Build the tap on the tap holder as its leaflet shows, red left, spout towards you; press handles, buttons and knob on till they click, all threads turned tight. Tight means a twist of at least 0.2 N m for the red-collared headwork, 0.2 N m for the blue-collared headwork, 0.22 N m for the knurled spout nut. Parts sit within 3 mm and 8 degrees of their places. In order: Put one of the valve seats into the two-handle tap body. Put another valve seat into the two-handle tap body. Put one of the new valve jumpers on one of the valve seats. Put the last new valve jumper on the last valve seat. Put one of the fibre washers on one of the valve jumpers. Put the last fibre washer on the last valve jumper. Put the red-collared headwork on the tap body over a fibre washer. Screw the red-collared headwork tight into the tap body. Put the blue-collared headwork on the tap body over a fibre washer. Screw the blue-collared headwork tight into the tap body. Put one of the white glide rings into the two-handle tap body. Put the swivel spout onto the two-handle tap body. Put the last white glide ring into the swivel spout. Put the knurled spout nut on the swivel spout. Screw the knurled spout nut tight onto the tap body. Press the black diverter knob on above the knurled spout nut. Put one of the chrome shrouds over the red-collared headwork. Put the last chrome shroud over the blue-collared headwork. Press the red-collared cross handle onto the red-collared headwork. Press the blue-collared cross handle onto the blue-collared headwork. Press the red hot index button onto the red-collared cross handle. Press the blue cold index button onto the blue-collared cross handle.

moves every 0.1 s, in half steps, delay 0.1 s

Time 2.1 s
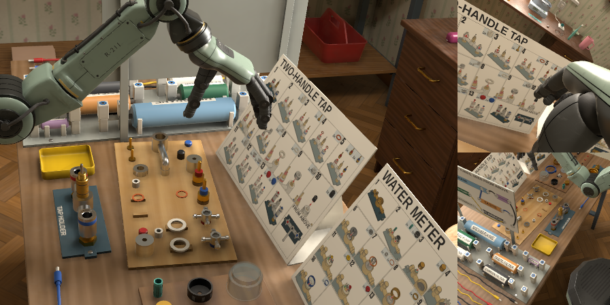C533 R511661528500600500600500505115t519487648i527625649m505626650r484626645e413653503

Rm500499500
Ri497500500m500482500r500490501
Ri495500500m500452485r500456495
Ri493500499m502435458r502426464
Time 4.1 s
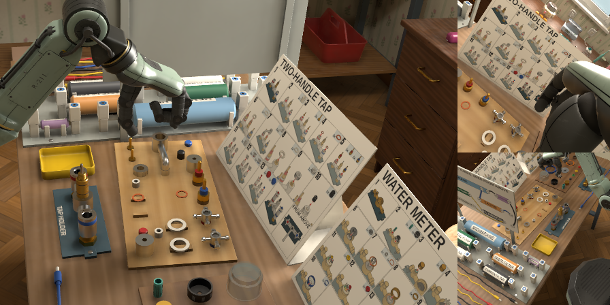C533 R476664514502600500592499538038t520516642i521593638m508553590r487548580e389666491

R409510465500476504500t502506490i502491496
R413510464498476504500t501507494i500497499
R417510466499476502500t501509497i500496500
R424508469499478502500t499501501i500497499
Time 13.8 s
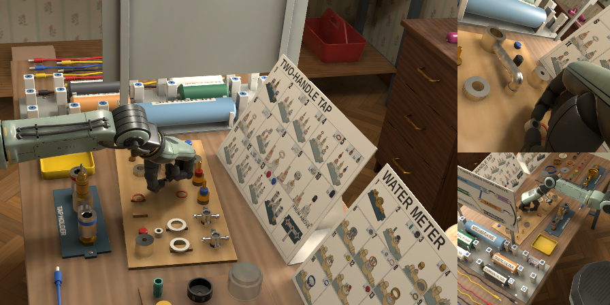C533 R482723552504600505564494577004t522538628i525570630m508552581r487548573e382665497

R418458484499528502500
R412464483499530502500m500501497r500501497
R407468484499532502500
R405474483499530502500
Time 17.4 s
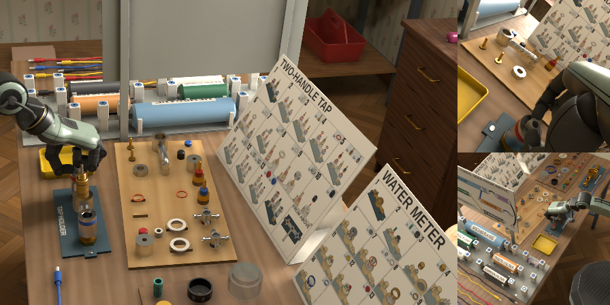C533 R437714543505600502593494537008t522536628i524572631m508554575r486552568e337670478

hold
Rt500500501i499503499m500499506r500498505
Rt500502501i499503500m500498509r500499506
Rt500503500i499502500m500498509r500499506
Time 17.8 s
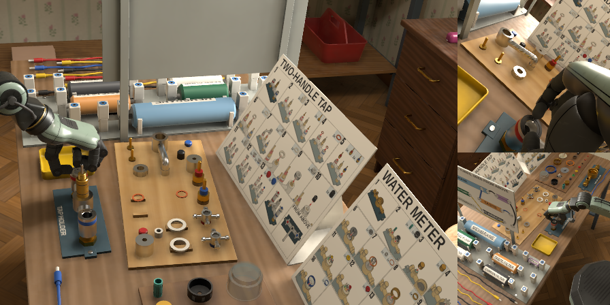C533 R437714543505600502593494537011t522534629i524576630m508553580r487550572e337670478

Rm500499506r500498505
Rt500502500
Rt500501500r500499502
Rt500499500i500501500r500500501
R500488500500496500500t501497500i500503500m500501502r500500502
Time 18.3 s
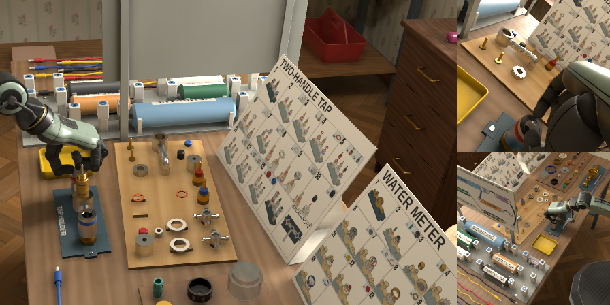C533 R437714543505600502593494537009t522536628i523577631m508552586r487549576e337670478

R503472499500492500500r500500502
R509454495500484500500t500498500m500500503r500500502
R517440490500474500500m500500502
R529438482500468500500r500500501
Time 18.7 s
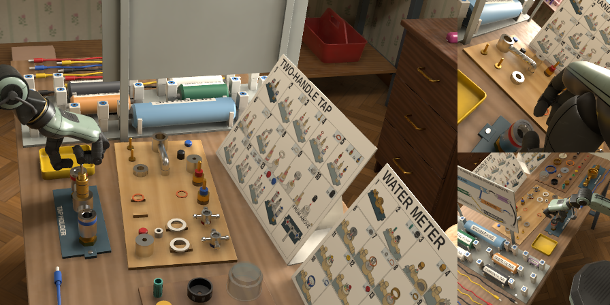C533 R438706542505600503589494546013t523534628i523580631m508552589r487549579e339671480

R540446475500466500500
R548460472499466502500
R553472470499466502500
R554482468500464500500
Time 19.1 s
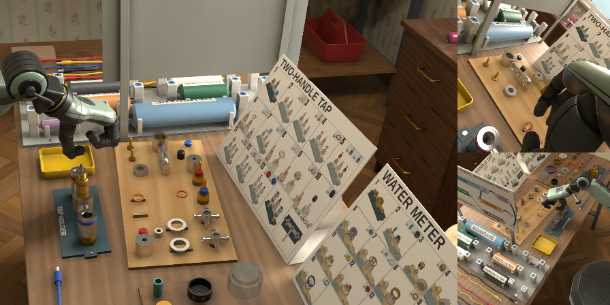C533 R447695537505600504573494568014t522533628i523580631m508552589r487549579e352671487

R554490468500464500500
R554498468500466500500
R552504467500466500500
R552510469498466499500
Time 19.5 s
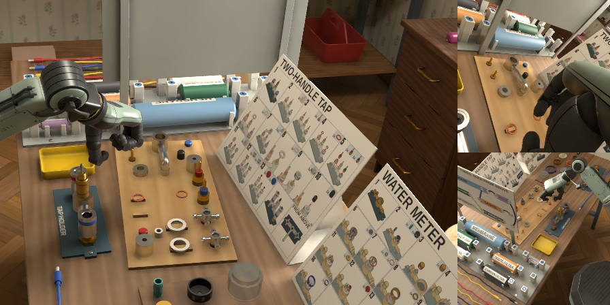C533 R459694530503600506552493585014t522533628i523580631m508552589r487549579e369669488

R551516471498466499500
R548522472499466502500
R548528472499466502500
R546534473500466500500
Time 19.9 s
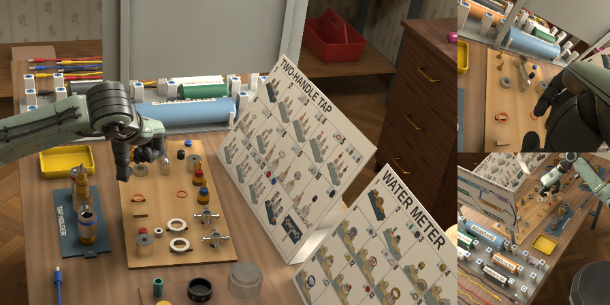C533 R470698524501600506527494596014t522533628i523580631m508552589r487549579e386664487

R543542474500466500500
R537548478499466497500
R531552482499468497500
R523556486500470500500
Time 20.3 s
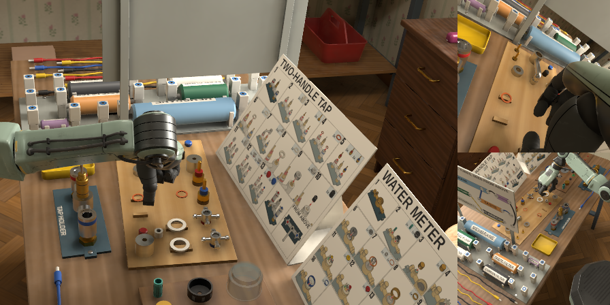C533 R479707519500600506503494600014t522533628i523580631m508552589r487549579e397659486

R517558490500472500500
R511552494498478499500
R506540496498484499500
R501524498499490497500
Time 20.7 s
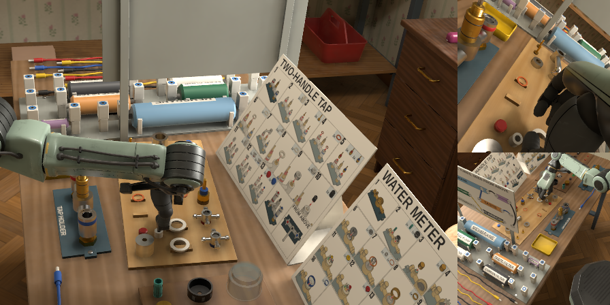C533 R483719516498600506482493598014t522533628i523580631m508552589r487549579e409652485

hold
hold
hold
R500502500
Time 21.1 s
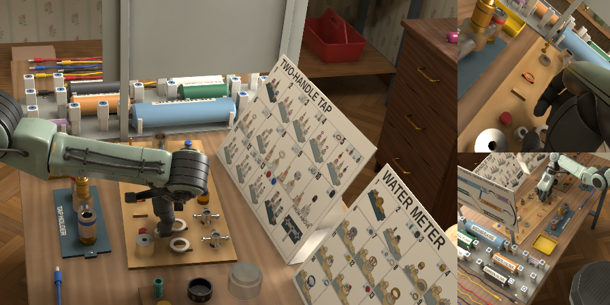C533 R483722516499600506477494597014t522533628i523580631m508552589r487549579e411650485

R500514500
R501524498
R501526498
R500524500t500501500i500498500
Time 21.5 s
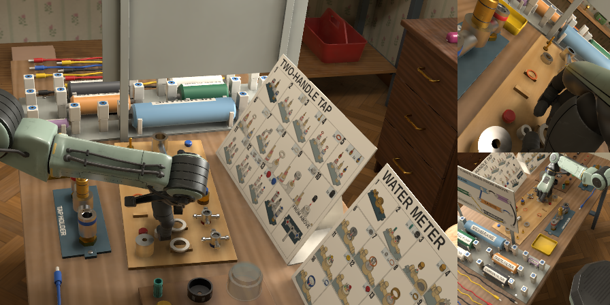C533 R483726516499600506478494597014t522533628i523580631m508552589r487549579e413649485

R500520500500500500500t500505500i500495500
R500512500
R500506500i501495500
R500502500i501495500
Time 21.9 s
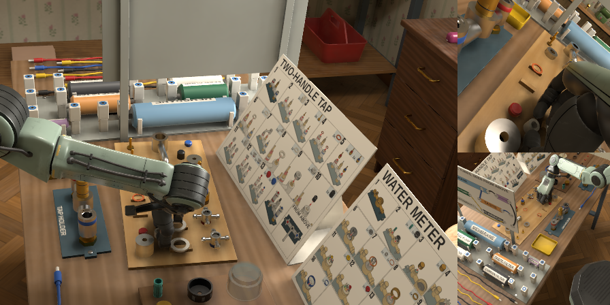C533 R483730516499600506478494597008t522537628i524575631m508552589r487549579e414648485

Ri501495500
Rt500501500i500495500
Rt500499500i500499499
Rt500502499i500498498m500500498r500500498
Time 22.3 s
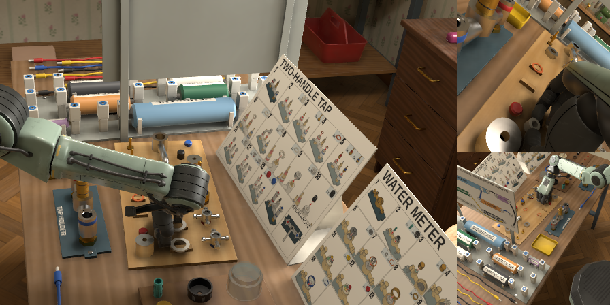C533 R483730516499600506478494597005t522538629i524571631m508552589r487549579e414648485

Rt501505498i501496497m500500496r500500496
Rt501505497i501495497
R500498500t501506498i501494498m500500496r500500497
R500484500500504500500i501494498m500500496r500500497
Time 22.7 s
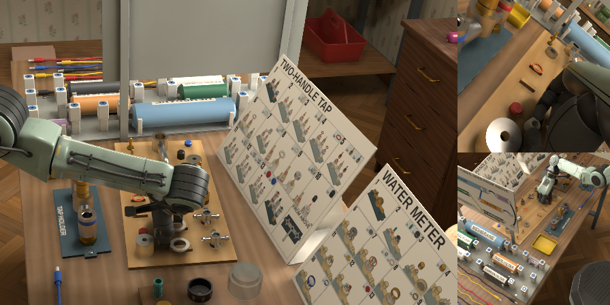C533 R483730516499600506478494597003t523539628i524570630m508553586r487549576e414648485

R498468499500508500500m500500496r500500497
R490460498500516500500t500506498i501494498m500500496r500501497
R484458498500522500500m500500496r500501497
R478458495499524502500
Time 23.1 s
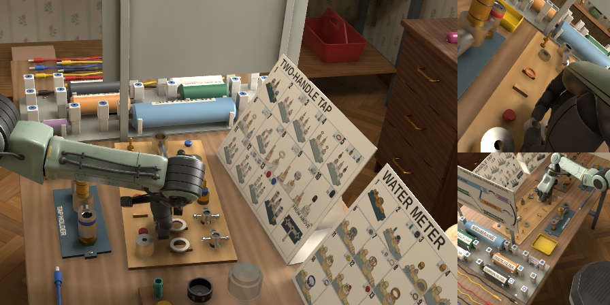C533 R482723516500600506487494599003t522539628i524570630m508553581r487549572e405655485

R471462492501528503500m500500497r500501497
R463466491502532501500
R454470490500534500500m500501497r500501497
R451474488500534500500
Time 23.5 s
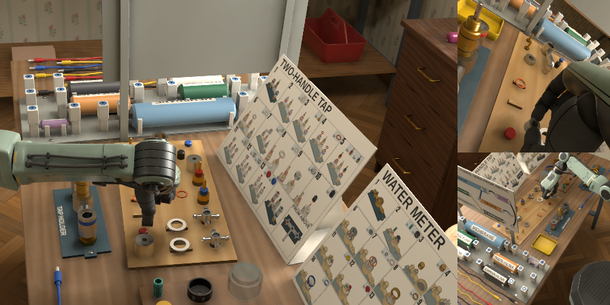C533 R476715514501600506506494600003t522539628i524570631m508553578r487550569e393661484

R446480489502536501500
R446484489501536503500
R444490488499536502500
R441494487500536500500
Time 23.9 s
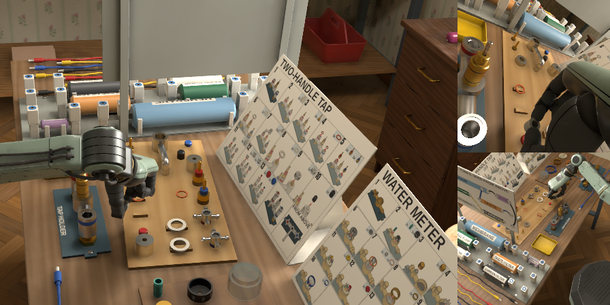C533 R465710512502600506533494594004t522539628i524570631m508554576r487551567e374668484

R441498487500534500500
R444502488500530500500
R456506491500522500500
R473510493499514502500
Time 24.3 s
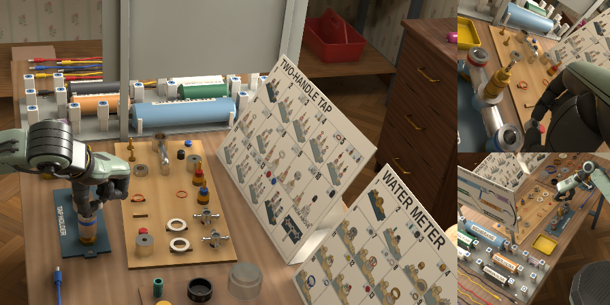C533 R451709509504600505558493581004t522539628i524570631m508554576r487551567e350671486

R488508497499508502500
R496504498
hold
R500500500
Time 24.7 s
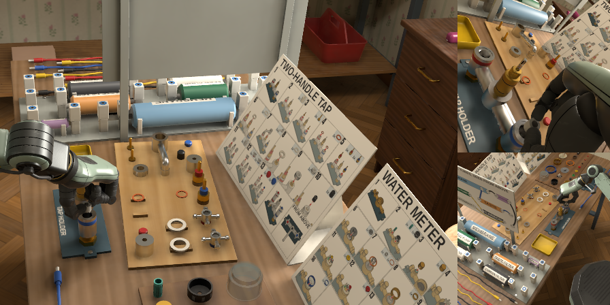C533 R448710508504600505562494578004t522539628i524570631m508554576r487551567e347671486

hold
R500502500
R500506500
R500508500
R500510500
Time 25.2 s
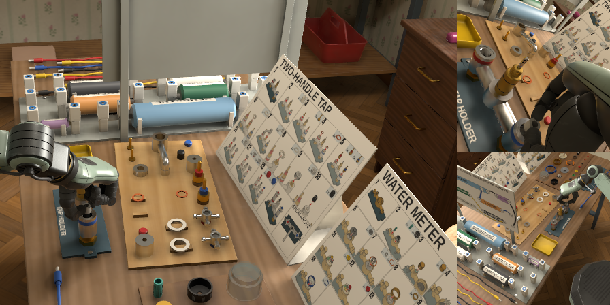C533 R448711508503600505562494578004t522539628i524570631m508554576r487551567e347671486

R500510500
R500510500
R500508500
R500504500
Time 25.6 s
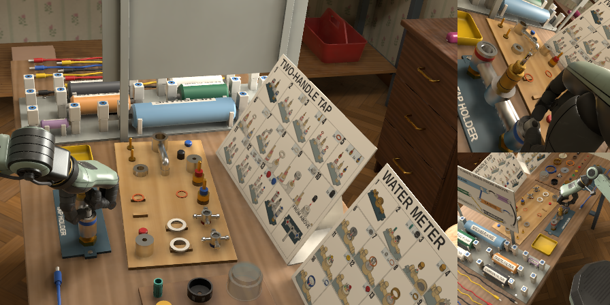C533 R448713508504600505562494578004t522539628i524570631m508554576r487551567e347671486

R500502500
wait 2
Rt501503499i501496499
Rt500501500i500499500
Rt500499500i500501500
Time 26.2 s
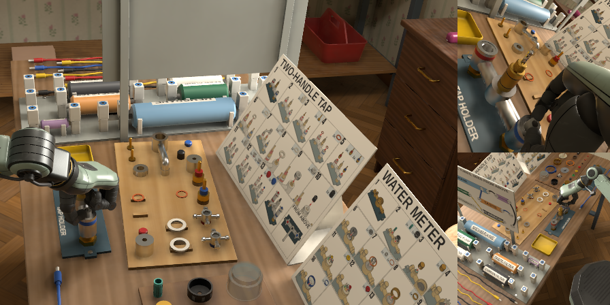C533 R448714508504600505562494578004t522539628i525570631m508554576r487551567e347671486

hold
Rt500499500i500501500
Rt500499500i500501500
Rt500495501i499504500
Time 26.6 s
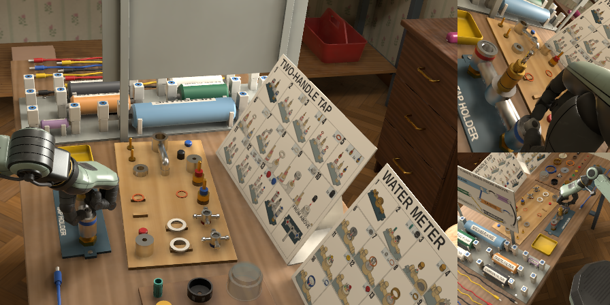C533 R448714508504600505562494578006t522538628i524571631m508554576r487551567e347671486

Rt500495500i499505499
Rt500495500
Ri500502500
Ri500500501
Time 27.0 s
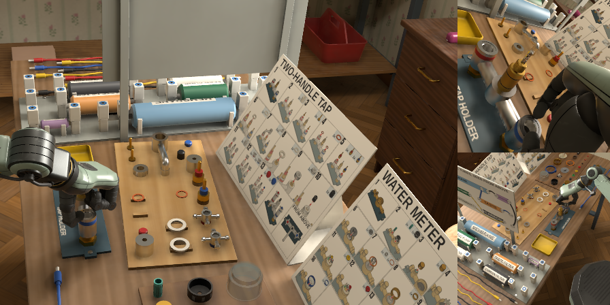C533 R448714508504600505562494578013t522533628i524576630m508554576r487551567e347671486

Ri500499501
Rt500499501i500501500m500499510r500498509
Rt500503501m500499514r500497513
Rt500501500i500499499r500498511
R500494500t500504499i500496498m500500503r500500502
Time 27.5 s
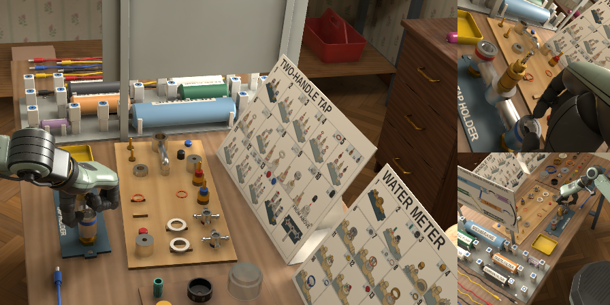C533 R448714508504600505562494578012t522534628i524576630m508552588r487548579e347671486

R502480501t501505498i501493497m500500496r500500496
R503460508500504500500t501503499i501496499m500500496r500500496
R504444521500508500500t500499501i499503502m500500503r500500503
R506438539500508500500t500499502m500500503
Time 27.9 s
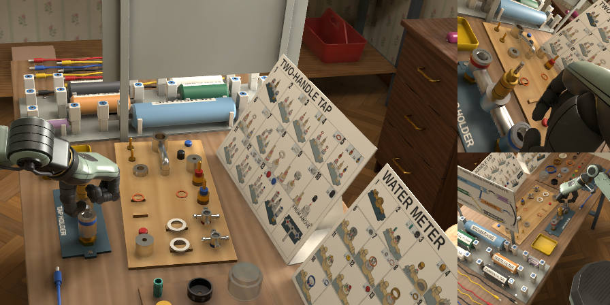C533 R449706510504600504564494576006t523537627i524572629m508552586r487548576e348671486

R510440560500510500500
R516448578500514500500m500500502
R516462587502516501500
R517474591503514499500
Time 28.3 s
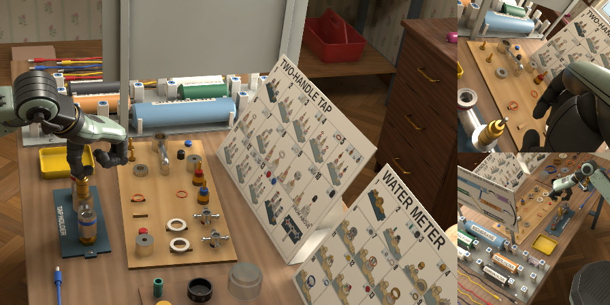C533 R451694526504600504572495569009t523536629i523576631m508552589r487548580e352671487

R518484594501514498500
R517494596501516498500
R518504598503516499500
R519512596503516499500
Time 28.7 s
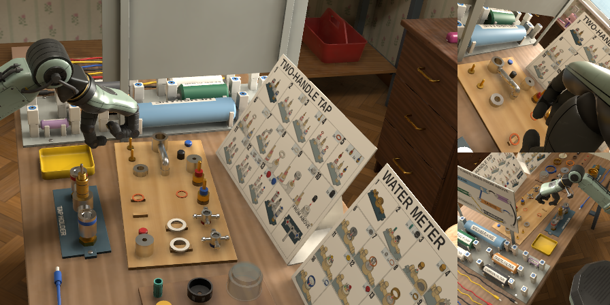C533 R455692545505600503579494561009t523536629i523576631m508552590r487548580e358671489

R518520594502516501500
R517528591501516498500
R516538587501516498500
R515550580503514499500
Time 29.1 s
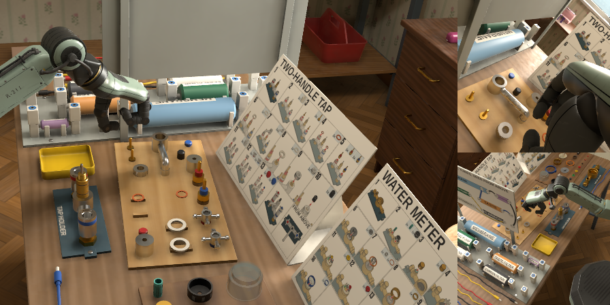C533 R459698568505600502587495549009t523536629i523576631m508552590r487548580e366669499

R512560570503512499500
R510564554501512498500
R508562533501510498500
R504554517501506498500
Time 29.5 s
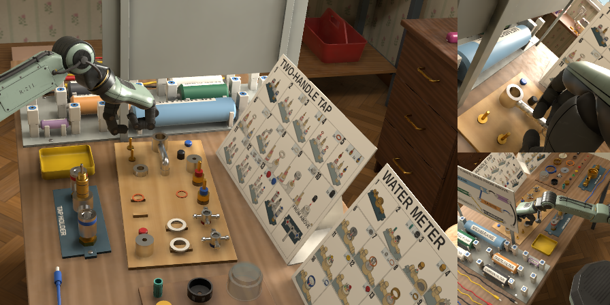C533 R461710580505600502591494542009t523536629i523576631m508552590r487548580e369668504

R501544507500504500500
R500532500500504500500
hold
hold
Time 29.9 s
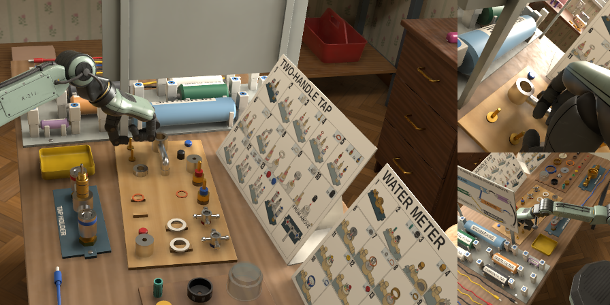C533 R461718582505600502592494539009t523536629i523576631m508552590r487548580e370667506

hold
hold
R500514500
R500526500
R500528500
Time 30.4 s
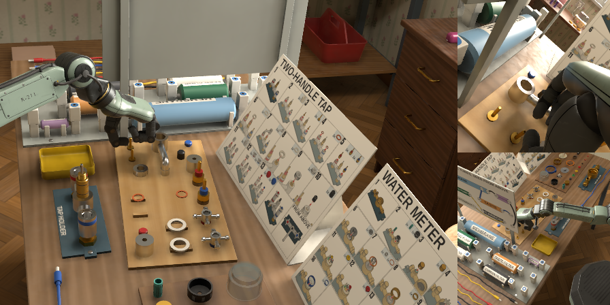C533 R461720582506600502592494539009t523536629i523576631m508552590r487548580e370667506

R501524498t499502500i500498500
R501518498t500505500i501495500
R500514500i501495500
Rt500503500i501495500
